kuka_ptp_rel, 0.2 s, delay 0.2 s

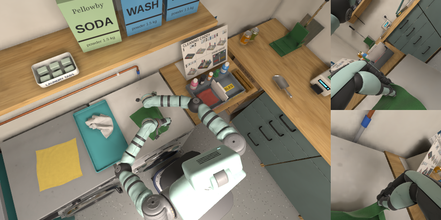R joints 77 22 -72 58 81 -115 148, 611 -130 76, 0 0 -100, 52 -85 0, 0, tips 11 33 105, 18 37 104, 3 42 106. L joints 54 21 -56 90 97 -62 -19, 400 -111 77, -3 -26 -96, 8 96 -26, 0, tips 13 -31 107, 19 -41 105, 2 -40 107. Torso joints 300. Base. Camera 130 175 1234, 29 -26 -92, -59 -81 4

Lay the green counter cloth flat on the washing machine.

R: PTP_REL {A1 -1.41, A2 1.42, A3 -0.29, A4 0.66, A5 -1.59, A6 2.01, A7 -1.15}
L: PTP_REL {A1 2.08, A2 -3.19, A3 -2.19, A4 -3.82, A5 -1.81, A6 -0.97, A7 2.19}
L: GRIP(0.6)
